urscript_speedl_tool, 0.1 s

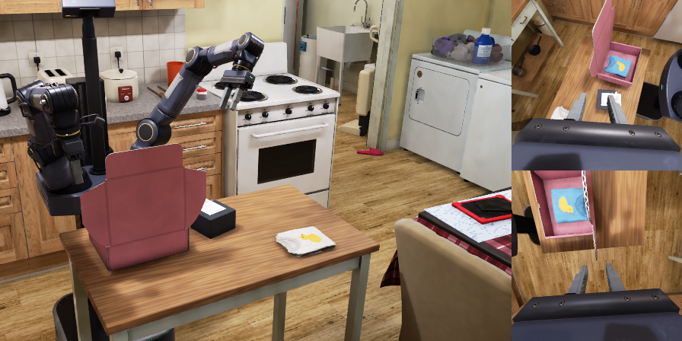R -477 614 1394, 8 100 4, 50 0 -87, 34. L -76 498 1741, -31 81 -49, -71 15 69, 39. Base. Camera 943, 1 38 92, 100 -3 0

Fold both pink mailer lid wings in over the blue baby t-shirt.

speedl(in_tool([0.000, 0.000, 0.000, 0.00, 0.00, 0.00]), a=5) # right
rq_move(177) # right
speedl(in_tool([0.007, -0.091, 0.174, -0.35, -0.30, 0.02]), a=5) # left
rq_move(165) # left
set_base([0.000, 0.000, 0.00])
